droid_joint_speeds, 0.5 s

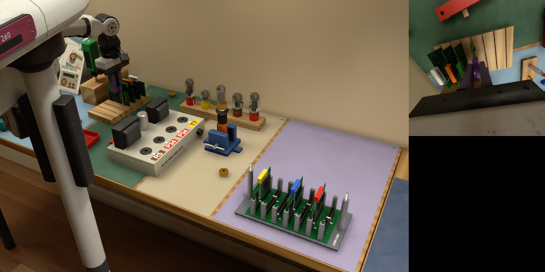R joints -55 98 101 89 82 80 75, 791 109 86, 0 1 -100, -95 31 0, 15. Torso joints 645. Base. Camera -398 -576 751, 80 25 -55, 27 -96 -4

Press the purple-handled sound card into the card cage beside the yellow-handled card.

[0.00, 0.03, -0.02, 0.00, -0.03, 0.02, 0.00, 1.00, 0.000, 0.000, 0.000, 0.000]
